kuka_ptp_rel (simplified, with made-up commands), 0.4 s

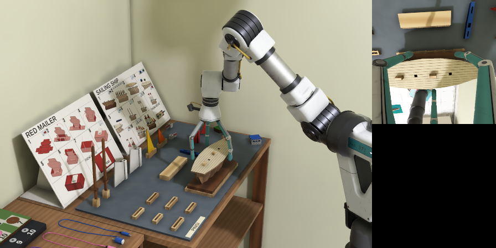R joints 150 22 97 126 54 39 -127, 166 -645 109, -1 -3 -100, -100 1 1, 139, tips 0 -71 199, 60 35 200, -76 44 199. Torso joints 307. Base. Camera 1321 962 1118, -50 -76 -41, -84 54 1

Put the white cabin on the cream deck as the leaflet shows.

PTP_REL {A1 -0.27, A2 -1.89, A3 -2.33, A4 -0.55, A5 -1.80, A6 3.24, A7 1.44}
GRIP(116.4)
SET_thumb({thumb_x 0.0, thumb_y 15.5, thumb_z 0.2})
SET_index({index_x -13.6, index_y -8.6, index_z 0.1})
SET_middle({middle_x 13.6, middle_y -8.6, middle_z -0.1})
